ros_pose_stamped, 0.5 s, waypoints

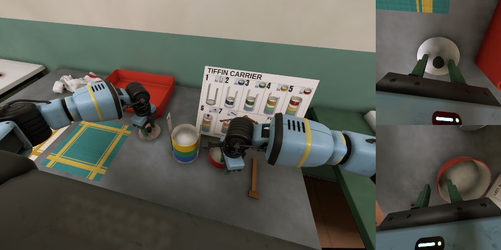R 427 -62 33, 0 0 -100, 94 34 0, 41. L 529 299 24, 0 1 -100, 98 -18 0, 50. Base. Head 14 50. Camera 161 19 563, 62 16 -77, 24 -97 0
right_pose: {position: {x: 0.4273, y: -0.0621, z: 0.0328}, orientation: {x: -0.574, y: -0.819, z: 0.000, w: 0.000}}
right_gripper: {position: 0.0409}
left_pose: {position: {x: 0.5286, y: 0.2995, z: 0.0240}, orientation: {x: -0.767, y: -0.642, z: -0.004, w: 0.002}}
left_gripper: {position: 0.0499}
base: {forward: 0.0000, left: 0.0000, turn_left: 0.000}
head: {pan: 0.244, tilt: 0.873}

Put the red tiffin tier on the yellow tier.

right_pose: {position: {x: 0.4274, y: -0.0623, z: 0.0331}, orientation: {x: -0.574, y: -0.819, z: 0.000, w: 0.000}}
right_gripper: {position: 0.0039}
left_pose: {position: {x: 0.5287, y: 0.2997, z: 0.0235}, orientation: {x: -0.767, y: -0.642, z: -0.004, w: 0.002}}
left_gripper: {position: 0.0126}
head: {pan: 0.243, tilt: 0.872}
